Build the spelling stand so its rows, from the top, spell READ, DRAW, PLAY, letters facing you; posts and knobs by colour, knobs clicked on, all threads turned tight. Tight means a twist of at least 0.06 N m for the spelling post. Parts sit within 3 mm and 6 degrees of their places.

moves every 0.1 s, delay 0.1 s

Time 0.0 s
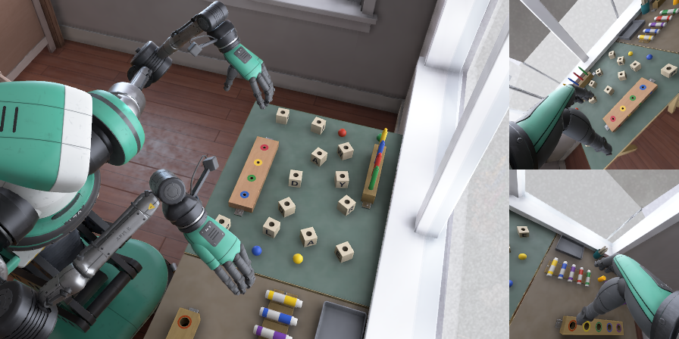C551 R487727370500600500583500444096t515488623i521606624m504606625r487607622l472604602e401707335 L497732497501600501417500556096t515512623i521394624m504394625r487393622l472396602e428742545

hold
B501504502
B502513508
B504526516
B507539525
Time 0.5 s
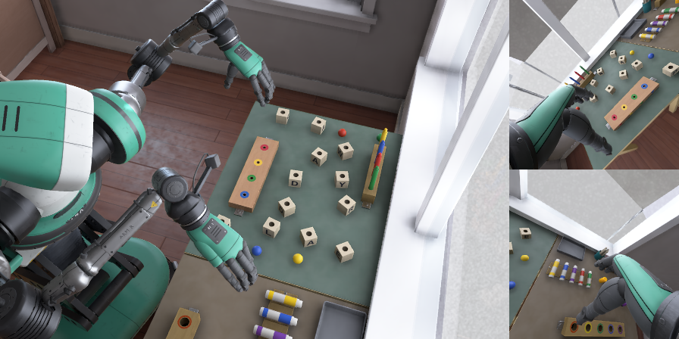C551 R489727373500600501584500445096t515488623i521606624m504606625r487607622l472604602e403707337 L498731500501600501417500555096t515512623i521394624m504394625r487393622l472396602e429742547

B509551531
B509559536
B509564539
B510566541
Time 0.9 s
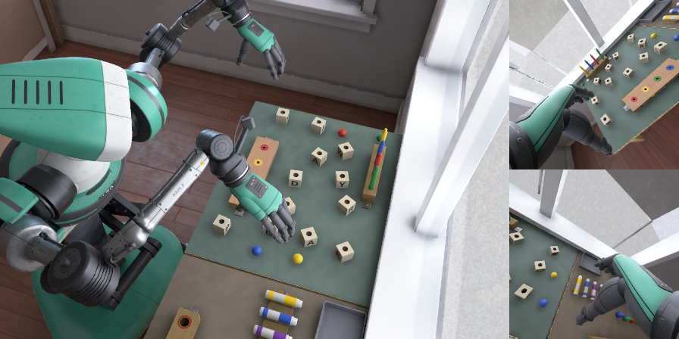C551 R510727401500600500588501453096t515488623i521606624m504606625r487607622l472604602e425707355 L507732529500600501412500547096t515512623i521394624m504394625r487393622l472396602e433742566

L499499501 B510565541
R500500500 L500500500 B509561538
B508554533
B507544527
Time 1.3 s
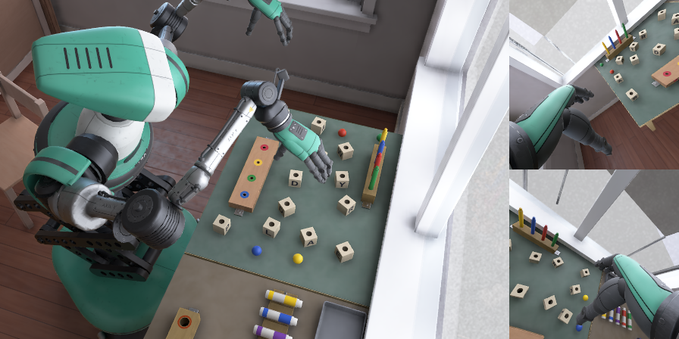C551 R533727442499600500593501464096t515488623i521606624m504606625r487607622l472604602e457707389 L515732569500600500407500536096t515512623i521394624m504394625r487393622l472396602e436742600

B505531520
B503518512
hold
hold
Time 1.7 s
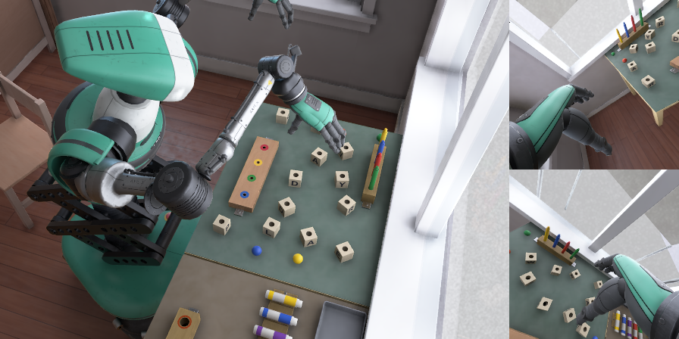C551 R539727456499600500595500468096t515488623i521606624m504606625r487607622l472604602e465707399 L516732582500600500405500533096t515512623i521394624m504394625r487393622l472396602e436742609

hold
hold
hold
hold
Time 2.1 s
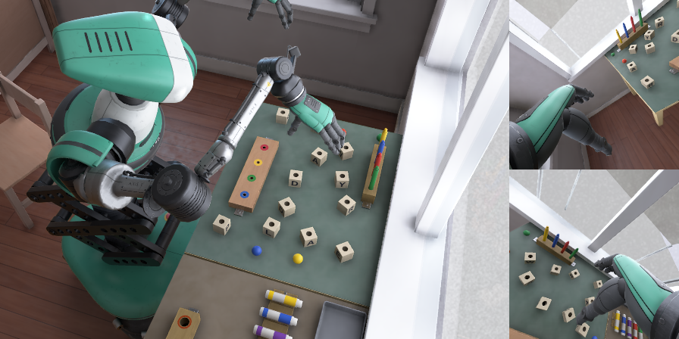C551 R539727455500600500595500468096t515488623i521606624m504606625r487607622l472604602e465707399 L515732581500600501406500533096t515512623i521394624m504394625r487393622l472396602e436742609

hold
hold
hold
Li501500500r500507501l500501501
Li502500500m501500500r500533498l502518507
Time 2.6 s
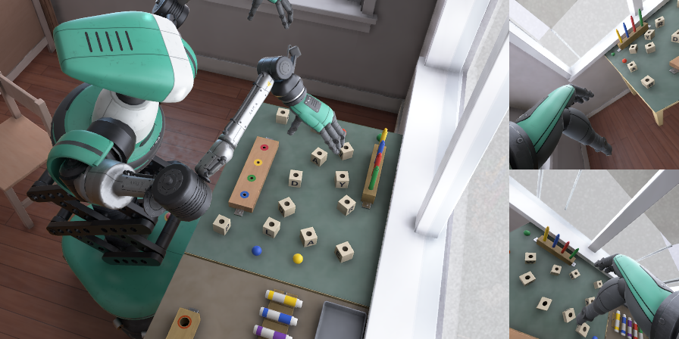C551 R539727455500600500595500468096t515488623i521606624m504606625r487607622l472604602e465707399 L516732581500600501406500533096t515512623i521394624m504394625r487393622l472396602e436742609

Lm502500500r502561474l505549500
Li502500500r502554453l507562474
Lr504530452l505543454
Lr502507473l503514462
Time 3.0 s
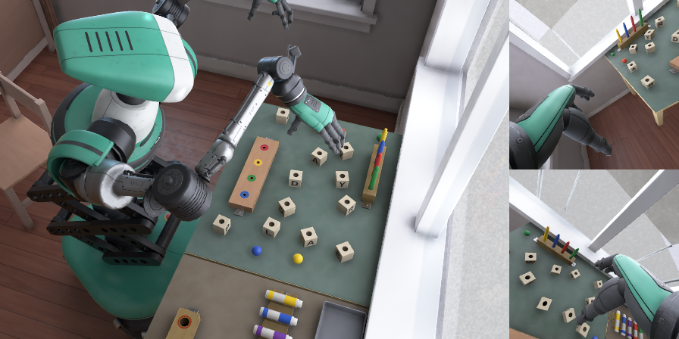C551 R539727455500600500595500468096t515488623i521606624m504606625r487607622l472604602e465707399 L516732581500600501406500533096t515512623i524395624m506394625r490458586l477456591e436742609

Lr500501492l501500480
Lr500500495
R498499497 Lt500495501i500508501m500505500l501500496
R496498491 Lt500490501i500514501m500511500
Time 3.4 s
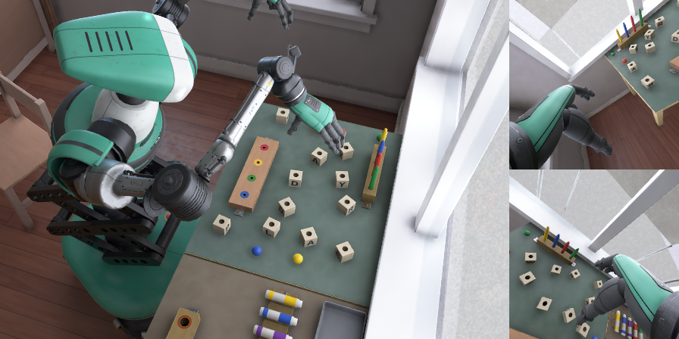C551 R539727455500600500595500468096t515488623i521606624m504606625r487607622l472604602e465707399 L516732581500600501406500533096t515512623i524395624m506394625r490460568l479461561e436742609

R491498480 Lt500489501i500514500m500512500
R485498466 Lt500487500i500511500m500512500
R480498456 Lt500488500i500512500m500512500
R478498451e473506462 Lt500488500i500513500m500512500
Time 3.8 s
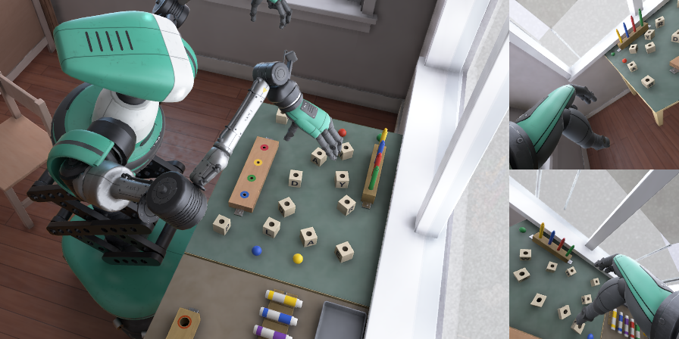C551 R536726448500600500595500468096t515488623i521606624m504606625r487607622l472604602e462708393 L516732581500600501406500533076t515500624i524411625m506407625r490460567l479461559e436742609

R477499451e469506463 Lt500487500i500512500m500512500
R477499451 Lt500488500i500512500m500512500
R477499451 Lt500490500i500505500m501512500
R477499450 Lt500491500i500505500m501505500
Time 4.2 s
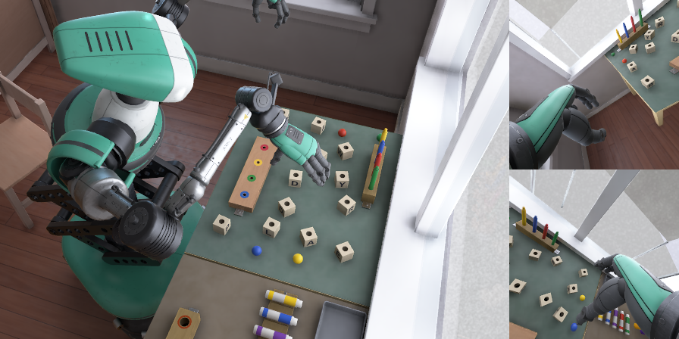C551 R525726426500600500595500468096t515488623i521606624m504606625r487607622l472604602e446713375 L515732581500600501406500533041t515482624i524428625m506424625r490460567l479461559e436742609

R477500450 Lt500498500i500502500m500505500
R477501450e462511476 Lt500497500
R478502451e461510479 Lt500497499i500502499m500503499r500499499
R478503452e462509483 Lt500499500i499500500m500501500
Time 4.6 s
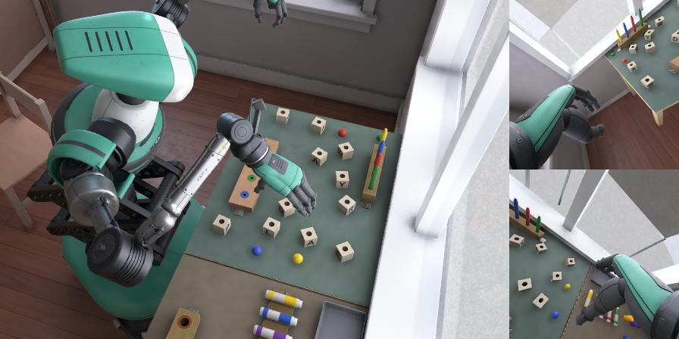C551 R517726408500600500595500468096t515488623i521606624m504606625r487607622l472604602e435717367 L516732581500600501406500533032t515478624i524431625m506430625r490460567l479461559e436742609

R480504455499500501500 Lt500499500i500499500
R482506462 Li500499500
R487508472
R492508483500500500500
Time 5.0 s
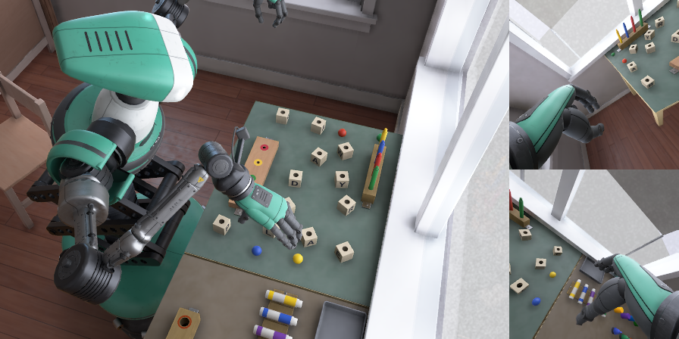C551 R508728389499600500595500468096t515488623i521606624m504606625r487607622l472604602e418722360 L515731581500600501406500533030t515476624i524431625m506431625r490460566l479461559e436742609

R497506492
R499503497
hold
hold
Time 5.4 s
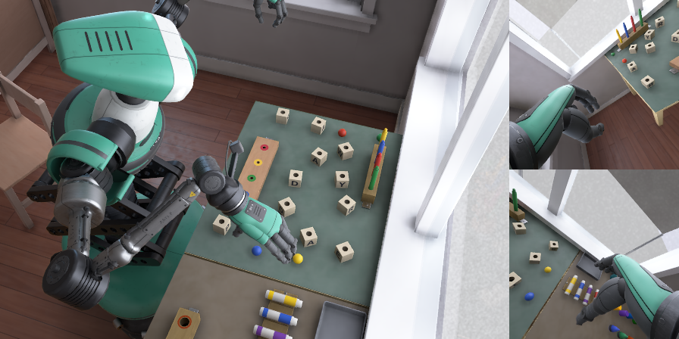C551 R506731385500600500595500468096t515488623i521606624m504606625r487607622l472604602e416723360 L516732581500600501406500533030t515475624i524431625m506431625r490460566l479461559e436742609

L500500500
R500501500 L500501500
Re496495500 Le495496500
R500501500e493490501 Le491492501
Re491486501 L500500500e488487501
Re490484502 Le485485501
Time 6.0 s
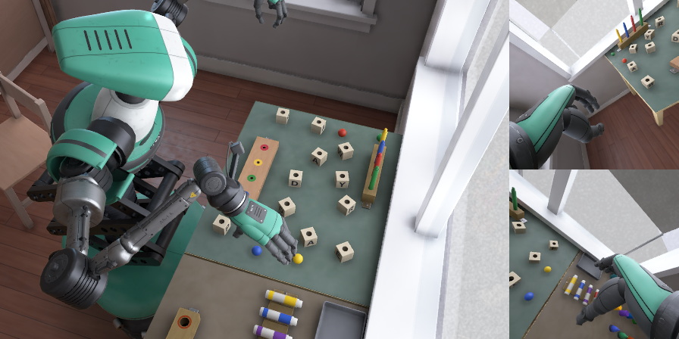C551 R507731385499600500595500468096t515488623i521606624m504606625r487607622l472604602e414719360 L516732581500600501406500533030t515475624i524431625m506431625r490460566l479461559e434739609

R500503500e489483502 Le484483501
Re488479502 Le484480501
Re489479502 Le483479501
Re491482502 Le486482501
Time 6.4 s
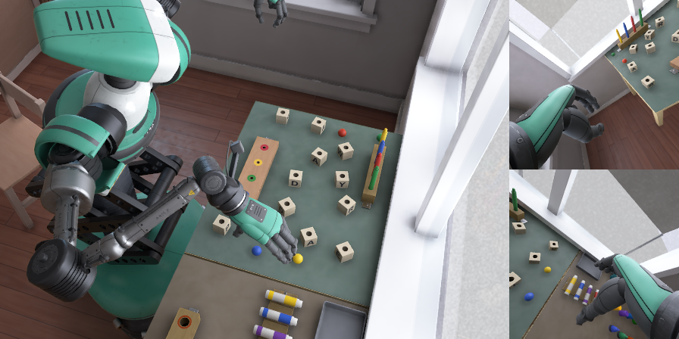C551 R506731386499600500595500468096t515488623i521606624m504606625r487607622l472604602e410712361 L516732581500600501406500533030t515475624i524431625m506431625r490460566l479461559e427732610

R501499500e492482502 L500499500e487482501
R500499500e492483502 Le488482501
Re492483502 Le488482501
R499499500e494483502 L499499500e490484500
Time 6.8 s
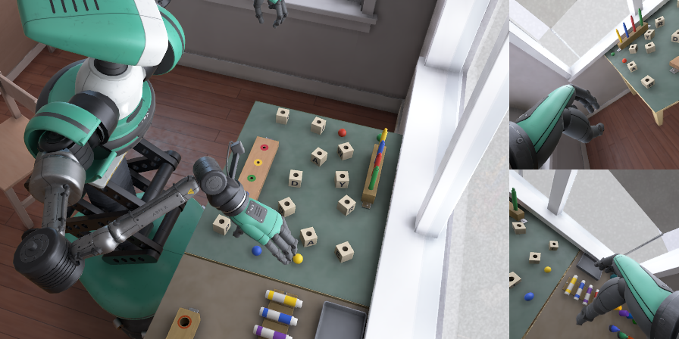C551 R506731386499600500595501468096t515488623i521606624m504606625r487607622l472604602e407705362 L516732581500600501406500533030t515475624i524431625m506431625r490460566l479461559e422724610

Re496487502 Le493488501
hold
Re499498500 Le499498500
hold
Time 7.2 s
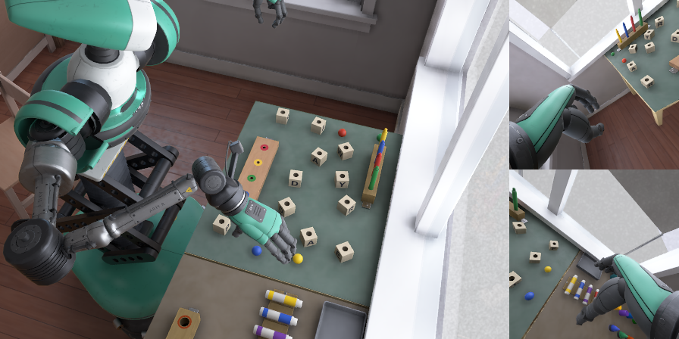C551 R506731386499600500595501468096t515488623i521606624m504606625r487607622l472604602e405701362 L515732581500600501406500533030t515475624i524431625m506431625r490460566l479461559e420721611

R500497500
hold
hold
hold
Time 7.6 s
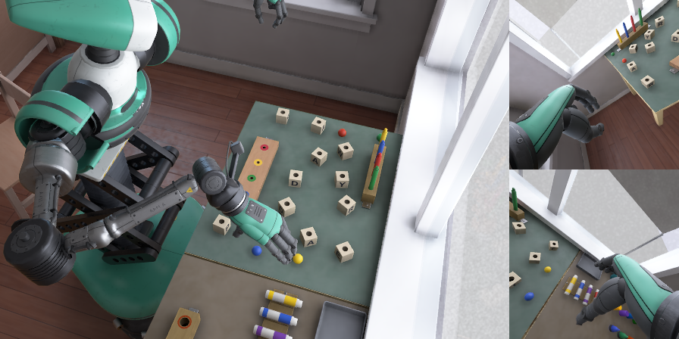C551 R506731386499600500595501468096t515488623i521606624m504606625r487607622l472604602e405701362 L515732581500600501406500533030t515475624i524431625m506431625r490460566l479461559e420721611

hold
L500499502
L501500504501499500500
L502501506e504505499
L502502509502499500500e505510498
L503503512502499499500e503510498
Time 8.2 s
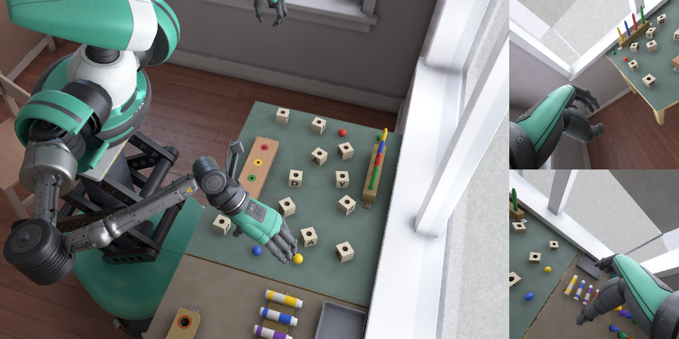C551 R506730385500600500595500468096t515488623i521606624m504606625r487607622l472604602e405700363 L516732582500600502405500532030t515475624i524431625m506431625r490460566l479461559e421723610

L503505514503499500500e504511498
L504505515503499500500e508513497
L506505517504498500500e510515496
L505508518504498501500e512518495
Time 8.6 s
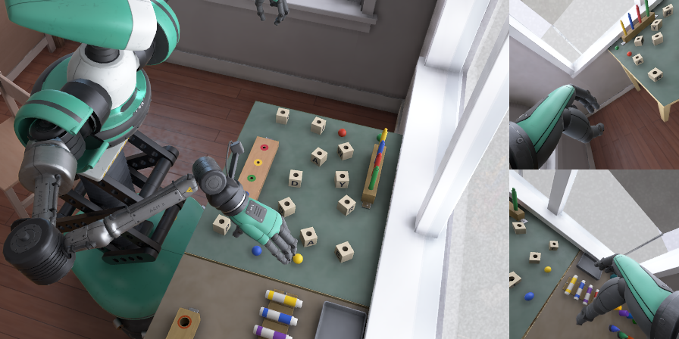C551 R506731385500600500595500468096t515488623i521606624m504606625r487607622l472604602e405700362 L518734588501600506405499530030t515475624i524431625m506431625r490460566l479461559e424728609

L506508519504498502500e514518495
L507510519504498502500e515518494
L508510518505499502500e517518493
L508511517505499503500e520518492
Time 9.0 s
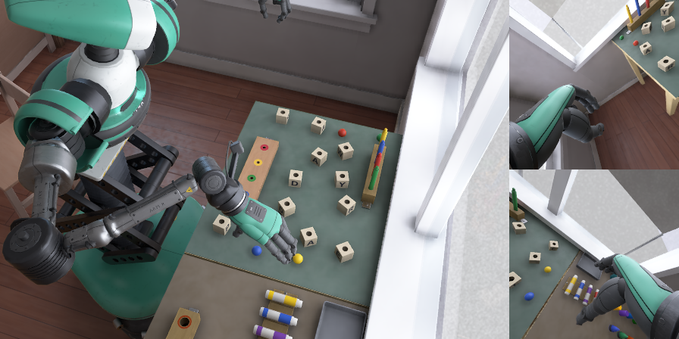C551 R506731386499600500595500468096t515488623i521606624m504606625r487607622l472604602e405700362 L520738597498599511404495527030t515475624i524431625m506431625r490460566l479461559e430735607

L509510515505499504500e523517491
L510510513505499505500e525516490
L511510511506500505500e527515489
L513509507505501506500e530514488
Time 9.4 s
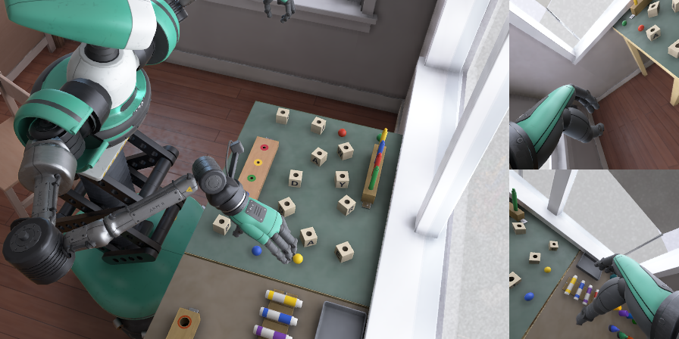C551 R506730386500600500595500468096t515488623i521606624m504606625r487607622l472604602e405700362 L524742603492598518404487525030t515475624i524431625m506431625r490460566l479461559e440742602

L516508500504501506500e532511486
L520507491502501505500e533509485
L526508478500501504500e534508483
L533509462497501503500e536507481
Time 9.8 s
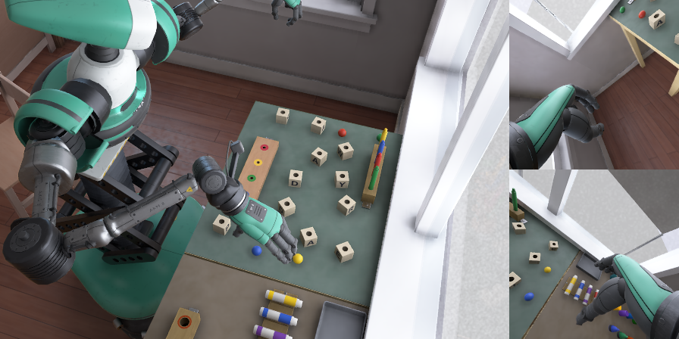C551 R506730386500600500595500468096t515488623i521606624m504606625r487607622l472604602e405700362 L531745602485596523406479525030t515475624i524431625m506431625r490460566l479461559e453746596

L539508447494501501500e535504479
L540506435492501499500e534502478
L538503427492501497500e532501478
L535500422492501497500e531499478
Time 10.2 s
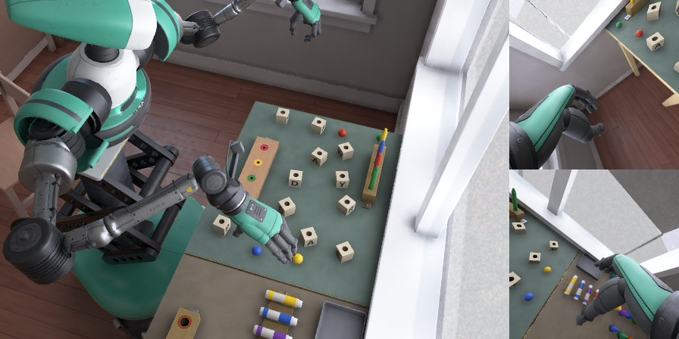C551 R506731386500600500595500468096t515488623i521606624m504606625r487607622l472604602e405700362 L545748580483597515406479528030t515475624i524431625m506431625r490460566l479461559e467747588

L531496420492501496500e530496478
L526493421492501496500e528493478
L521491423493501497500e526491479
L516489426494501497500e525488480
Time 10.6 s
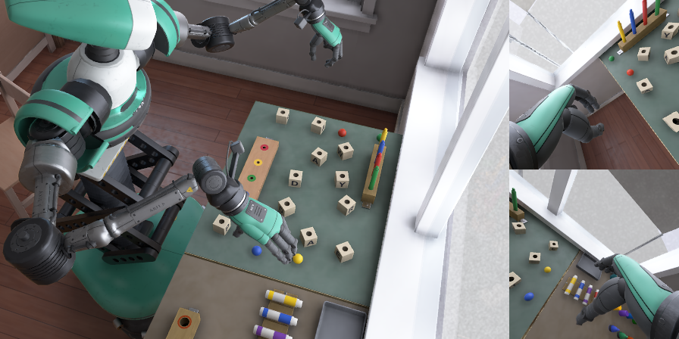C551 R506731386499600500595500468096t515488623i521606624m504606625r487607622l472604602e405700362 L557747549487599506406485531030t515475624i524431625m506431625r490460566l479461559e479743579

L512489429495501496500e523487481
L509489434495501496500e521486482
L506489439496501497500e519485483
L503489445497500497500e517484484
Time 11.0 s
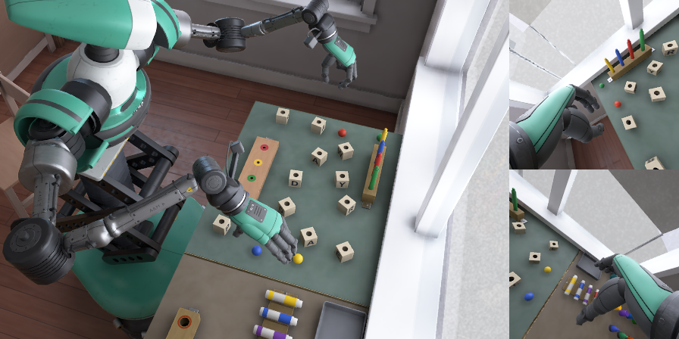C551 R506731385499600500595500468096t515488623i521606624m504606625r487607622l472604602e405700362 L562743521491600501406491533030t515475624i524431625m506431625r490460566l479461559e489737571

L501490451498500496500e515484486
L500491457e513484488
L499492463499500497500e512485489
L499493468499499497500e510486490
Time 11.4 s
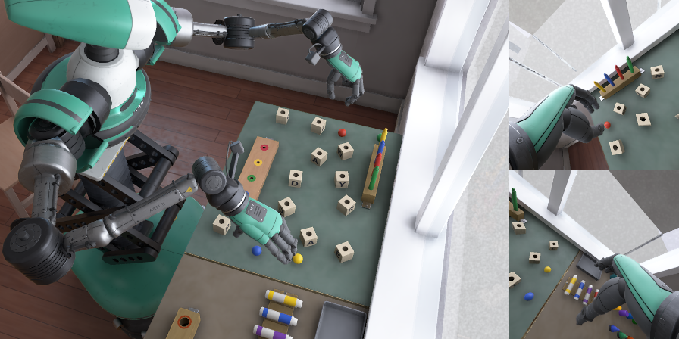C551 R506731386499600500595501468096t515488623i521606624m504606625r487607622l472604602e405700362 L563739502495600500406495533030t515475624i524431625m506431625r490460566l479461559e494731565

L499494473500499497500e508487492
L499495478500499497500e507487493
L498496482e505490495
L498497486500500498500e504492496
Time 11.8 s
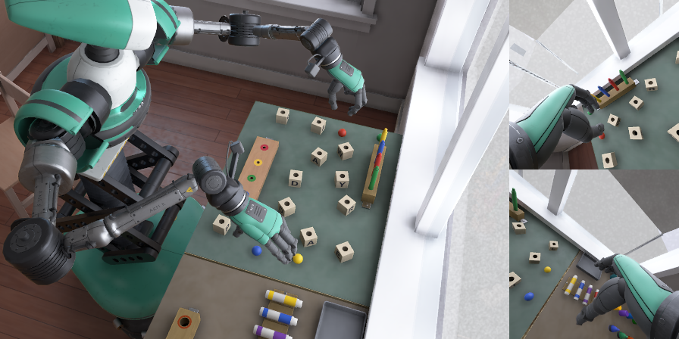C551 R506731385499600500595500468096t515488623i521606624m504606625r487607622l472604602e405700362 L563737491499600500405499532030t515475624i524431625m506431625r490460566l479461559e497726562

L499497490e503494497
L500498494500500499500e501496498
hold
hold
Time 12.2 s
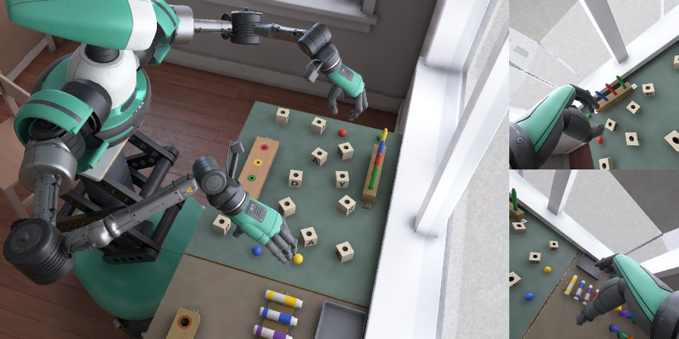C551 R506731385499600500595500468096t515488623i521606624m504606625r487607622l472604602e405700363 L562737488500600500405500532030t515475624i524431625m506431625r490460566l479461559e498724561

hold
hold
L501499500
L507498497
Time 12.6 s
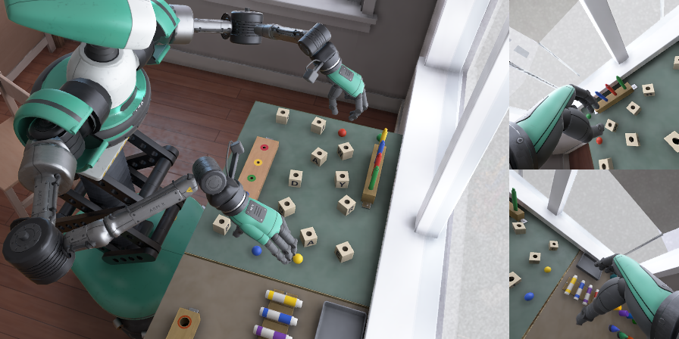C551 R506731385499600500595501468096t515488623i521606624m504606625r487607622l472604602e405700363 L563737488500600500405500532030t515475624i524431625m506431625r490460566l479461559e498724561

L517496494
L533497489
L545499485
L550505483
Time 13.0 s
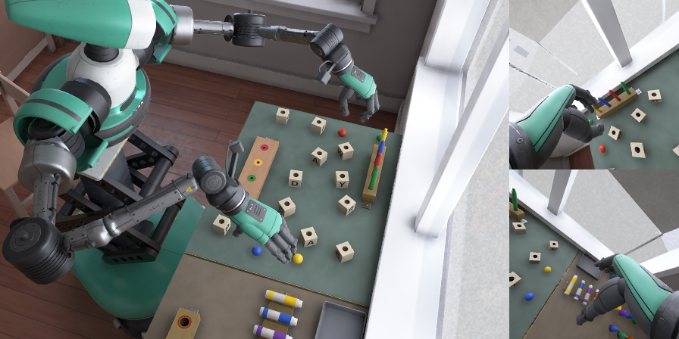C551 R506730386500600500595500468096t515488623i521606624m504606625r487607622l472604602e405700363 L574736484500600500405500532030t515475624i524431625m506431625r490460566l479461559e501721551

L547511485
L536521489
L524526493
L512524496
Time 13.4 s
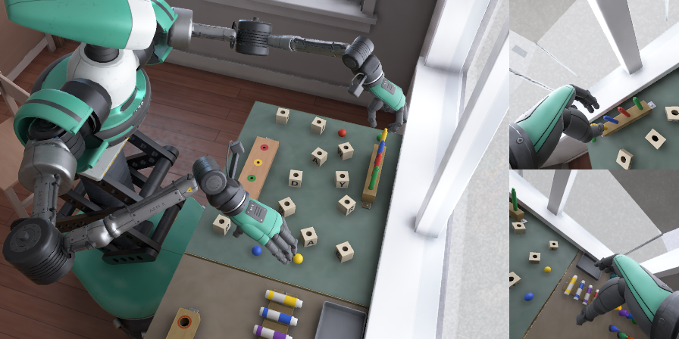C551 R506731385499600500595500468096t515488623i521606624m504606625r487607622l472604602e405700362 L589743479499600500405499532030t515475624i524431625m506431625r490460566l479461559e503717537

L505517499
L501509500
hold
hold
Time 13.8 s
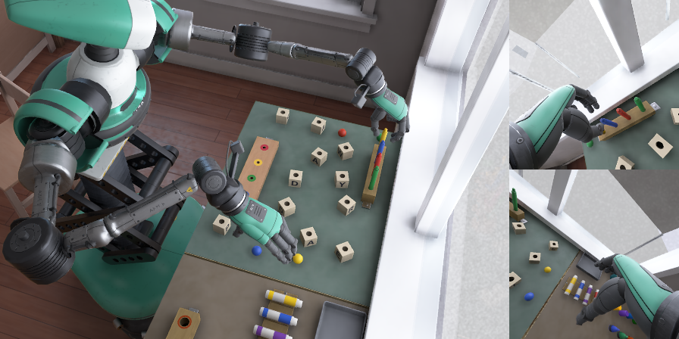C551 R506731386499600500595500468096t515488623i521606624m504606625r487607622l472604602e405700363 L591748478500600500405500532030t515475624i524431625m506431625r490460566l479461559e502719537

hold
L501505501
L502510502
L502516503500499500500
L501518502
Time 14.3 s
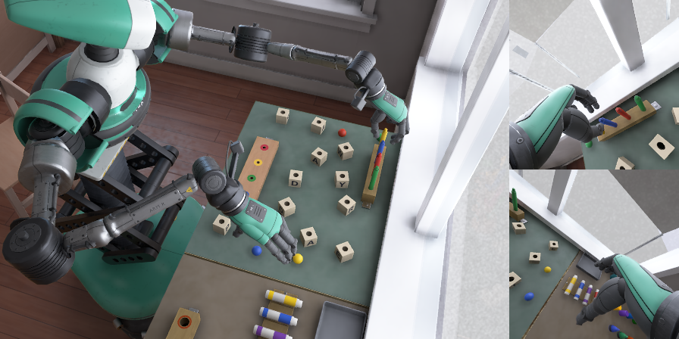C551 R506731385499600500595500468096t515488623i521606624m504606625r487607622l472604602e405700363 L591750479500600500405500532030t515475624i524431625m506431625r490460566l479461559e502720537

L501519502
L500517501
L500513501
L500509500t500498500i500501500m500503500
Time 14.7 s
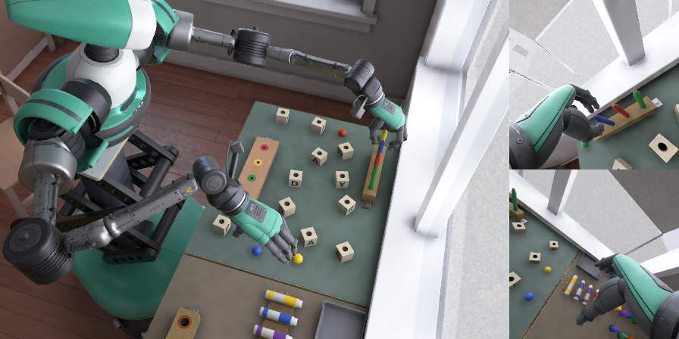C551 R506731385499600500595500468096t515488623i521606624m504606625r487607622l472604602e405700363 L592758479500600500405500531030t515475624i524431625m506431625r490460566l479461559e502723537

L500504500t500495500i500504500m500505500
L500502500m500505500
Lt500496500i500504500m500505500
L500500500t500496500i500504500m500505500
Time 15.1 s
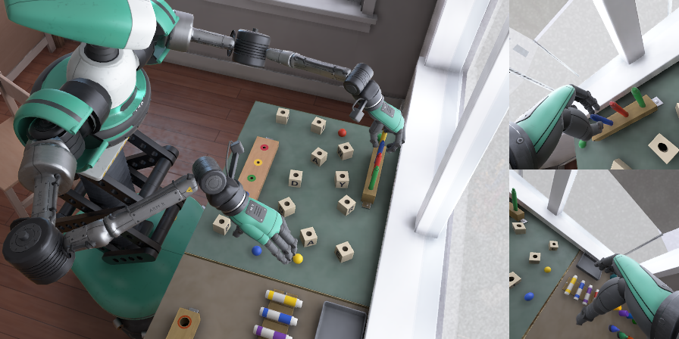C551 R506731385500600500595500468096t515488623i521606624m504606625r487607622l472604602e405700363 L592760479500600500405500531020t515471624i524435625m506437625r490460566l479461559e501724537

Lt500496500m500505500
Lt500496500i500504500m500505500
Lt500496500i500504500m500505500
Lt500496500i500504500m500506500
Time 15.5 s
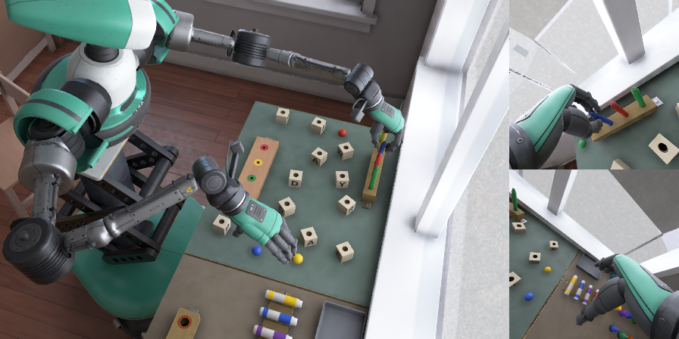C551 R506731385499600500595500468096t515488623i521606624m504606625r487607622l472604602e405700363 L592760479500600500405500531010t516466624i524440625m506443626r490460566l479461559e501724537

Lt499501500i500504500m500501499
Li500504500m500500499
Li500504500
Li500505500
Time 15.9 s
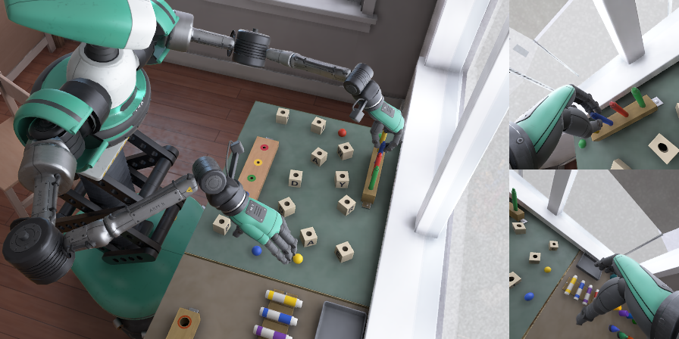C551 R506731385499600500595500468096t515488623i521606624m504606625r487607622l472604602e405700363 L592760479500600500405500531009t515468625i524444625m506444625r490460566l479461559e501724537

Lt501495499i499500500m500501500
L499496500t501493498i499500499m500502499r500500498l500500498
L499490500t501493498m500503499r500500497
L500482500t501495499i500502499l500500497e503490502
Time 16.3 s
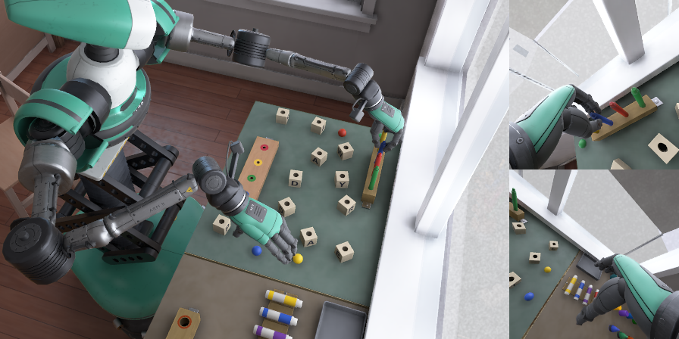C551 R506731386499600500595500468096t515488623i521606624m504606625r487607622l472604602e405700363 L592758479500600500405500531007t515465624i523443625m506444625r490460564l479461558e501724537

L500476501i500503499r500500497
L495477500500499500500l500499498
L485482497499498500500t500496499r500499498
L472488493500495500500
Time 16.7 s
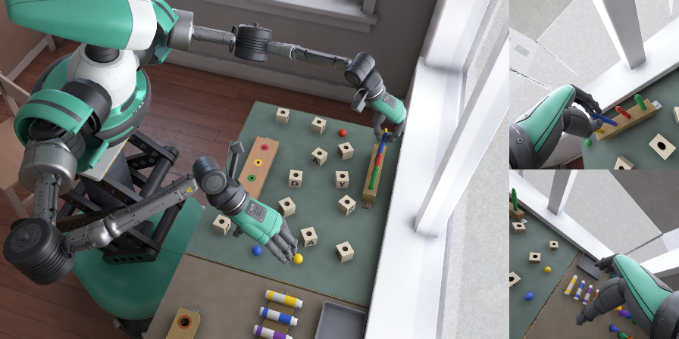C551 R506731385500600500595500468096t515488623i521606624m504606625r487607622l472604602e405700362 L589750479500600499405501530007t515466624i524444625m506445625r490459561l479460555e502721539

L458492490500492500500
L449494487500489500500
L444497487500487501500
L443498487501485501500
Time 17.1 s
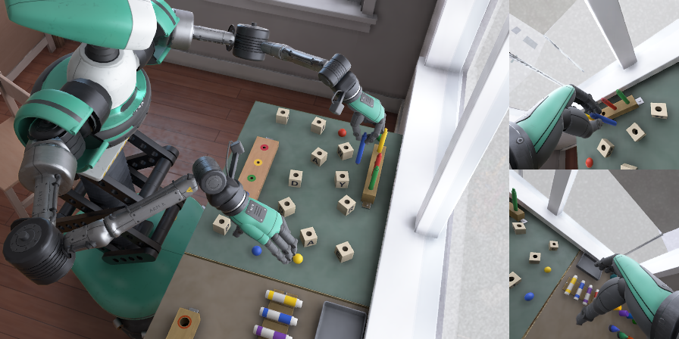C551 R506731386499600500595501468096t515488623i521606624m504606625r487607622l472604602e405700362 L571747474501600499401501516007t515466624i524444625m506445625r490459561l479460555e500726546

L443499486501484501500e498507498
L444499486500483501500
L444499486500482501500
L444500486501482501500
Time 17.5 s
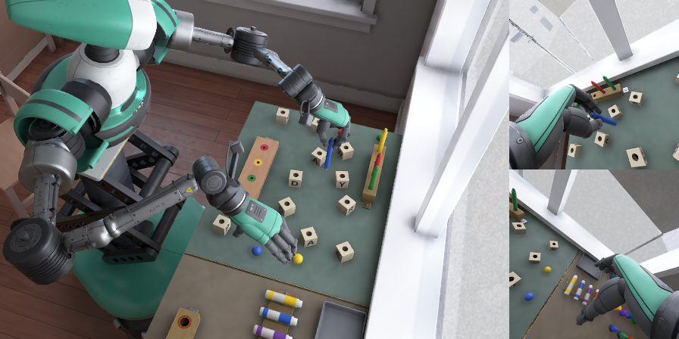C551 R506731386499600500595501468096t515488623i521606624m504606625r487607622l472604602e405700362 L548747469502600499400501493007t515466624i524444625m506445625r490459561l479460555e499730544

L446499485501483501500e504490483
L446499485500484501500e513456491
L446498486500484501500e515432492
L445500489501484502500e509431484
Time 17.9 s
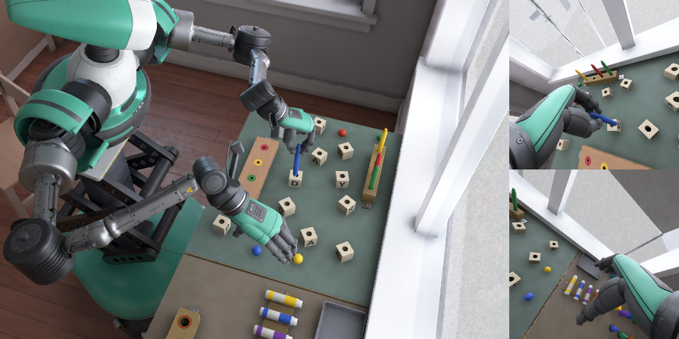C551 R506731385499600500595501468096t515488623i521606624m504606625r487607622l472604602e405701362 L526747463502600499404501471007t515466624i524444625m506445625r490459561l479460555e503717539

L445500488501485502500e502441475
L447502488501487501500e498454471
L454503490500490501500e495467472
L464503492500493501500e495479478
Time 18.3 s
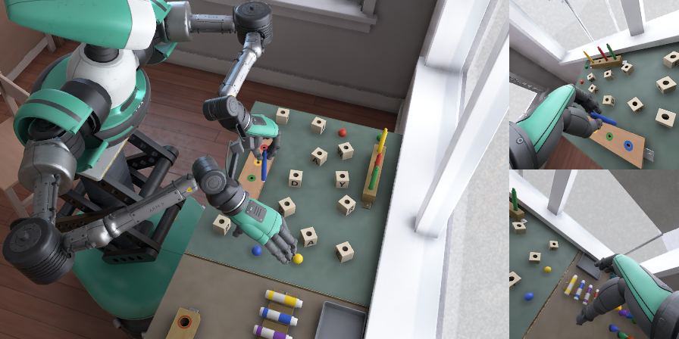C551 R506731385499600500595501468096t515488623i521606624m504606625r487607622l472604602e405701362 L505748459502600499411501454007t515466624i524444625m506445625r490459561l479460555e503698529

L476502494500496501500e495486483
L486503496500498501500e497492489
L494501498500499501500
hold
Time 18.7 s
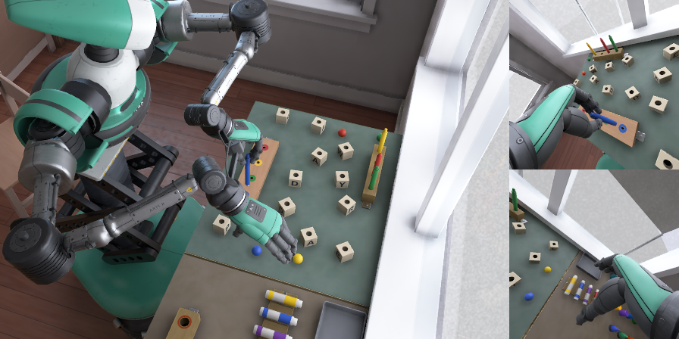C551 R506731386499600500595501468096t515488623i521606624m504606625r487607622l472604602e405701362 L498749457501600499413500451007t515466624i524444625m506445625r490459561l479460555e501694525

hold
hold
L499503498501500500500
L498507495e497495491
